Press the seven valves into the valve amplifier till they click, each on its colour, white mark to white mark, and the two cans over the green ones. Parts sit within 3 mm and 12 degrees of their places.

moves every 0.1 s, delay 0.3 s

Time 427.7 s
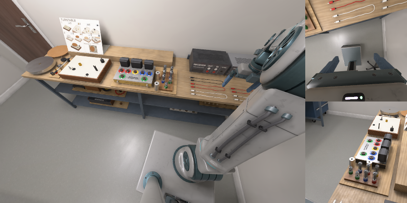C557 R610605338500600500595500468110e553520277 E518558

hold
B500500503
B500500510
B500500522
B500500534
R499500501 B500500545
B500500554
B500500562
R499500500 B500500569
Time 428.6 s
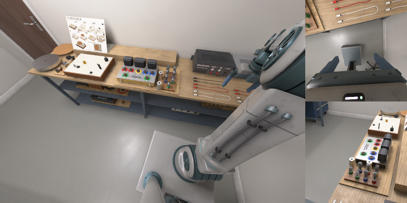C557 R610605338500600500595500468110e553520277 E518558

B500500576
B500500581
B500500585
B500500586
B500500587
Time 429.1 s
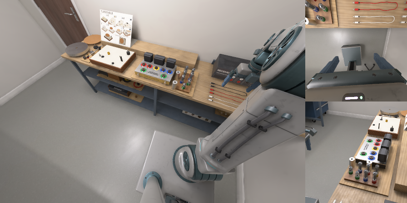C557 R610605338500600500595500468110e553520277 E518558

B500500585
B500500583
B500500579
B500500573
B500500566
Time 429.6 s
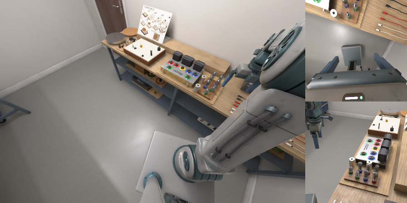C557 R610605338500600500595500468110e553520277 E518558

B500500558
B500500549
B500500538
B500500527
R501500499 B500500516
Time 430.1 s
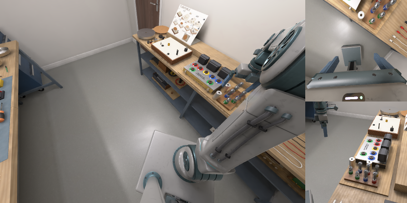C557 R610605338500600500595499468110e553520277 E518558

R502500499 B502500505
B509500491
B521500476
B536499459
B549498446
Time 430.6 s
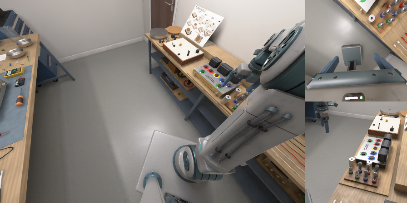C557 R610605338501600500595499468110e553520277 E518558

R502501501 B558496436
B564496431
B566495428
B566496430
B562496433
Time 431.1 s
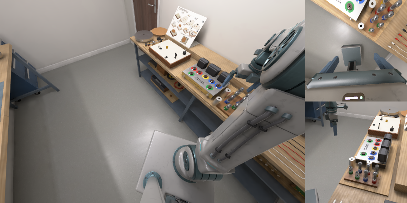C557 R610605338501600500595499468110e553520277 E518558

B556497442
B545497451
B533498466
R499499498 B519499482
hold
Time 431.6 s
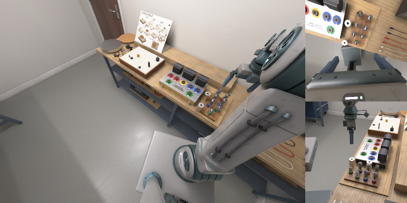C557 R610605338500600500595500468110e553520277 E518558

R498499499
hold
hold
hold
hold
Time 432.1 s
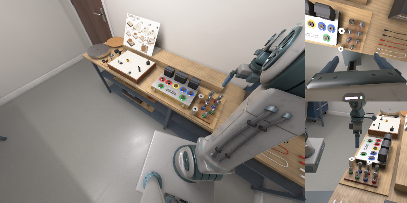C557 R610605338500600500595500468110e553520277 E518558

hold
B500500500 E493498
E471490
E439479
E411469
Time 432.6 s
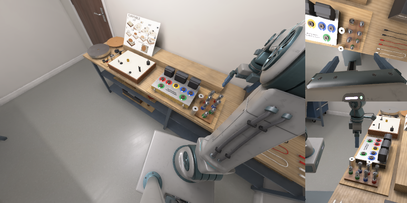C557 R610605338500600500595500468110e553520277 E518558

E401466
E413470
E443480
hold
hold
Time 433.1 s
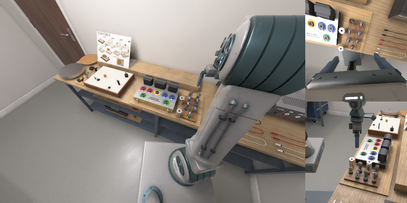C552 R575607364500600500600500497110e538521289 E502552

hold
hold
hold
hold
R497506504500502500484
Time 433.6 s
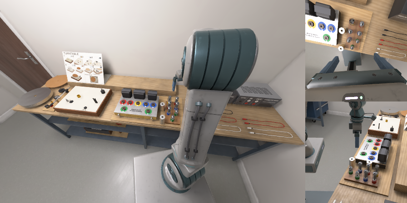C548 R548608375500600500599500517110e526523295 E490548

R493513509500504500468
R488523515500509500500
R485529519500514500484
R485533520500517500500
R486533519500517500484
R487534517500518500500
R488534516500517500500
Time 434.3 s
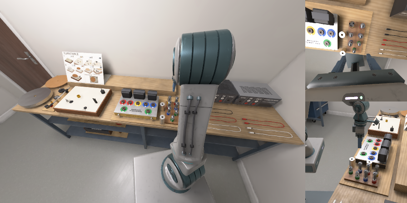C548 R544616381500600500600500505062e523525302 E490548

R490533513501514500500
R493529509501511500500
R496522504500507500500
R499514502500504500500
R500507501
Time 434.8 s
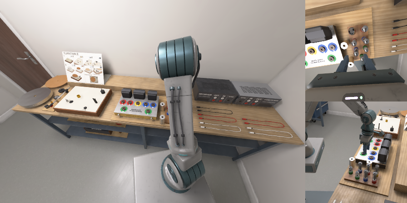C548 R537633389500600500597499476046e515532316 E490548

hold
hold
hold
R500512502
R501526504
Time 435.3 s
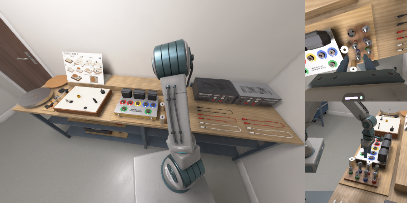C548 R536640391500600500595500469046e514535320 E490548

R501543508e494520527
R501551509e495525532
R501553506e497526531
R501547502e500522526
R501534500e501516518
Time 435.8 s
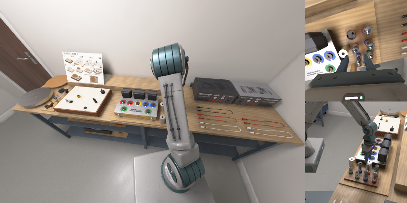C548 R536652393500600500595500470046e512539326 E490548

R500522500e501510511
R500510500
R500503499
hold
R500500500500500500473
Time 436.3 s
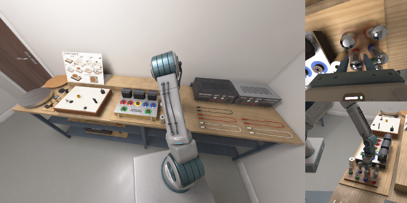C548 R536671394500600500595500470046e512549338 E490548

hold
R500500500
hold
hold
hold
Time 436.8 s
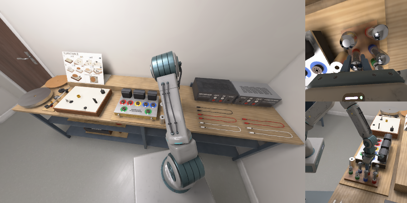C548 R536671394500600500595500470030e512550338 E490548

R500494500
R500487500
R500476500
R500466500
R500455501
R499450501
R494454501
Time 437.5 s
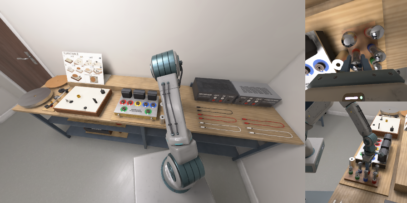C548 R536666394500600500595500470031e512547336 E490548

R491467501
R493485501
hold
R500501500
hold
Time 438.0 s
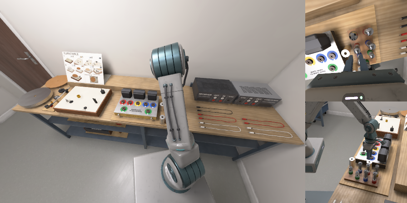C548 R535645394500600500595500469019e512538325 E490548

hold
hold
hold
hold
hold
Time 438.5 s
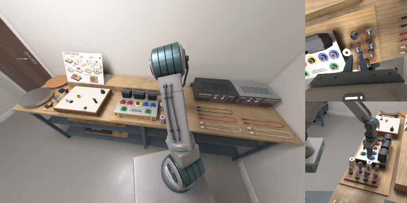C548 R534644394500600500595500469019e512538324 E490548

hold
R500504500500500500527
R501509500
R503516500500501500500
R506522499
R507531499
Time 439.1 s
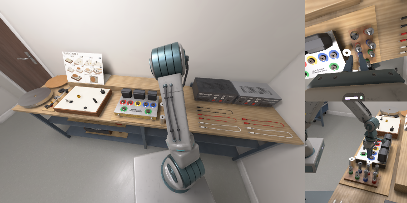C548 R534644394500600500595500469024e512538325 E490548

R507537499500501500500
R504541499
R502540499500501500500
R500532499
R500521500
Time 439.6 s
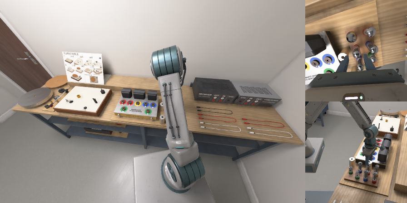C548 R536657394500600500595500468046e513543331 E490548

R500509500
R500503500
hold
R500500500501500500473
hold
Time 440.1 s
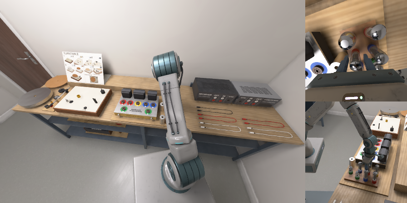C548 R537671394500600500595500467046e513549339 E490548

hold
hold
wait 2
R500494500
R500487500
R500475500
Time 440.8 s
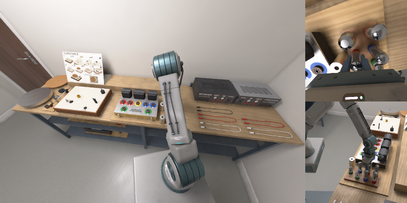C548 R537671394500600501595500467030e513549338 E490548

R500465500
R500455500e497481478
R498450500e497481476
R493455501
R486464502
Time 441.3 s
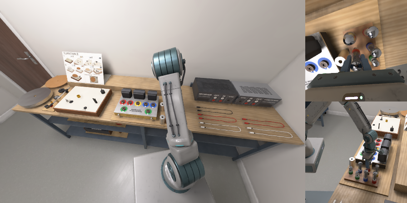C548 R537660394500600501595500468030e513545334 E490548

R470476503499500500500
R455485505
R446492506
R443495507
R443497506500499501500
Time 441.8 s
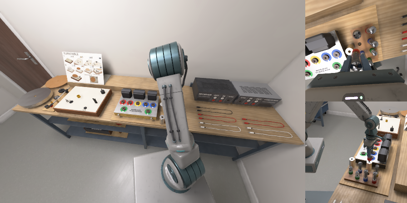C548 R528641395500600500594500467030e511537323 E490548

R443499506
R443500506
R442501506500499500500e474513500
R443502505e473515501
R443502506
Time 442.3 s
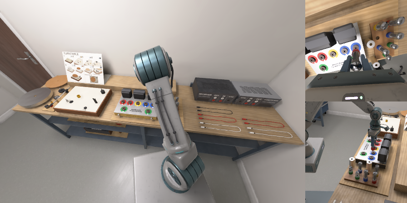C548 R500639398500600500595500468030e500539321 E490548

R444502506
R443503506500499501500
R443505506
R444505506
R445506505
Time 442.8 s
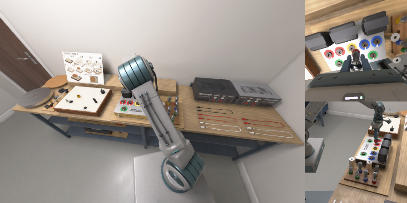C548 R471640401501600500595499469030e487547322 E490548

R447506505
R454508505500499500500
R462508504
R475507503
R485505501
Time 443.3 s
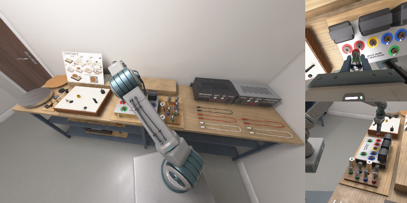C548 R443643404500600500595500469030e476559326 E490548

R493503501
hold
hold
hold
hold
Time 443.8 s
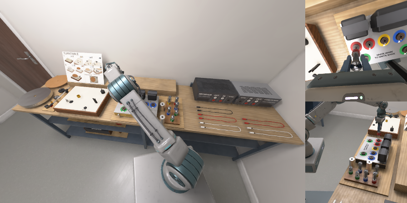C548 R433646405500600500595500470030e471567329 E490548

hold
R501506500
R502512500
R502517500e495507500
R501517501
R500515500
R501512501
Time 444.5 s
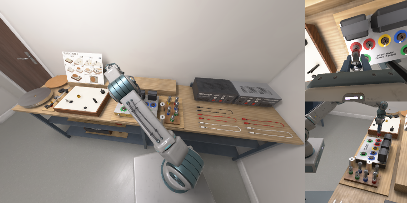C548 R433648405500600500595500470030e471568329 E490548

R501509500
R500506500
R500503500
hold
hold
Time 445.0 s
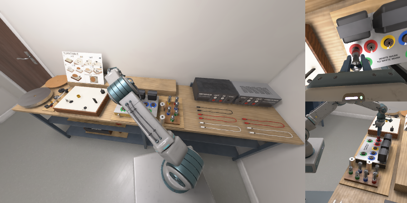C548 R433655405500600500595500470030e470571330 E490548

R500504500
R501508500
R501510500
R501509500
R500511500
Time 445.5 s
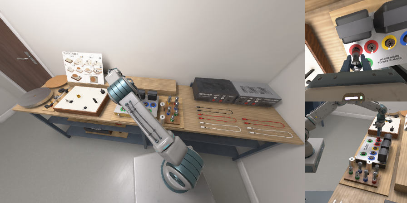C548 R433657405500600500595500470030e469572330 E490548

R500514500500501499500
R500516500
hold
R501509500
R501504500
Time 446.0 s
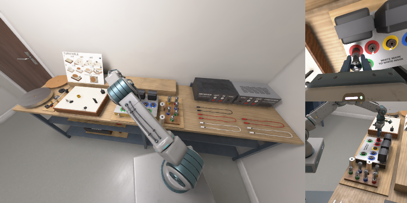C547 R433658406501600501595500470030e469573331 E490548

R501500500
R501498500
hold
hold
R501498500500500500516
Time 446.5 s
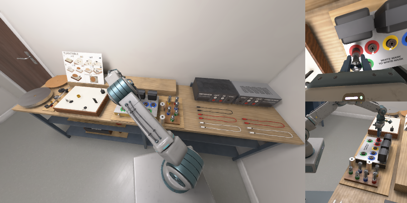C548 R433658405500600501595500470030e469572330 E490548

hold
hold
R500501500
hold
hold
hold
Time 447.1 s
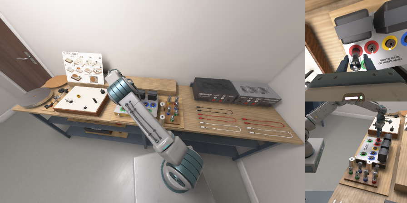C548 R433658405500600501595500470046e469572330 E490548

R500491499
R500481500
R500467500
R504462500
R517467500500499500500
R533477501500497500500
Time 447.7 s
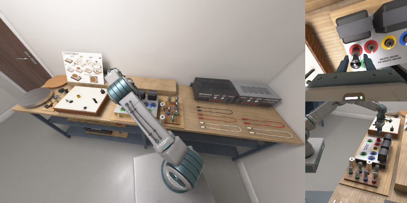C548 R433655405500600501595500470046e470571330 E490548

R547487501500496500500
R554493501500495500500
R558497500500494500500e522476496
R559498501500493500500e522479498
R558499501500493500500
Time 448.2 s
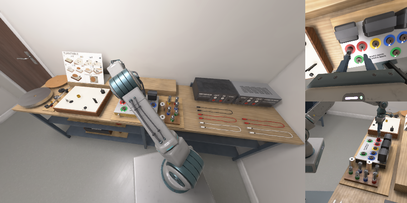C548 R445641406500600501596500473046e477559327 E490548

R558501501500492499500
R558502500499492499500
R558503500499492499500
R557503501500492500500
R558504501500491500500
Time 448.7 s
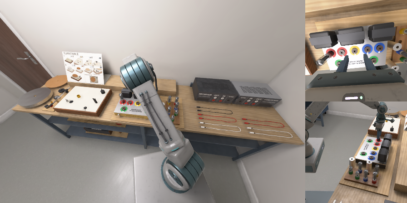C548 R474640406500600501599500485046e489549326 E490548

R558505501500491500500
R558506501500492500500
R557506501500492499500e521498507
R557507500500492499500e521500508
R557508500500493500500e523501510
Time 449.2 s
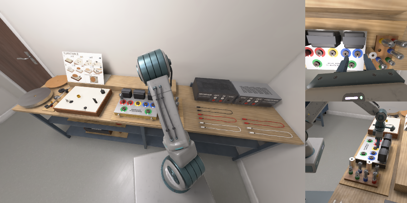C548 R503642406500600500600500501046e503544328 E490548

R557509501500493500500
R556511501500494500500
R553513500500494499500
R546514500500496499500
R536513501500497500500
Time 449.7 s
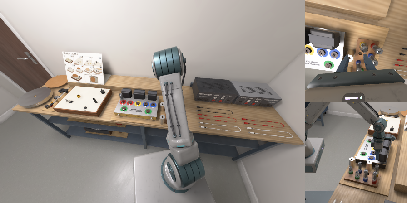C548 R532646407500600500599500514046e515544333 E490548

R523513501500498500500
R513511500
R505506499
R501502499
hold
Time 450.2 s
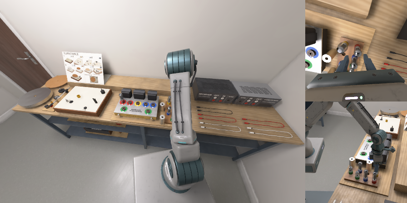C548 R553653407500600500598500521046e525547339 E490548

hold
R498509501500496500500
R498519501500493500500
R498531501500493500500
R500536500500496500500
R500531500
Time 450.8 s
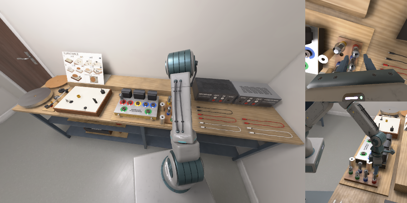C548 R554656407501600500597499523046e526548340 E490548

R500521500
R500509500
hold
R500500500
R500500500500499500473
